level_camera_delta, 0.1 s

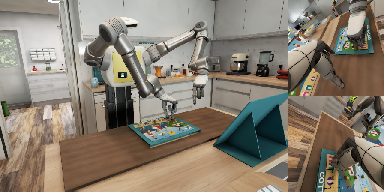R 145 362 968, 1 100 0, 99 -1 10, 0, tips 16 38 135, 17 61 136, 7 47 72, -11 45 65. L 305 271 976, 0 100 0, 45 0 89, 73, tips 9 10 133, 16 -112 134, 7 -47 80, -10 -44 71. Base. Camera 412, -1 24 97, 100 3 0

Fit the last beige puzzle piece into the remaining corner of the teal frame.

R500502500t500503499i501497499m500500500r500500500 L500500500500500500499t500500500i500500500m500500499r500500499 B500500500
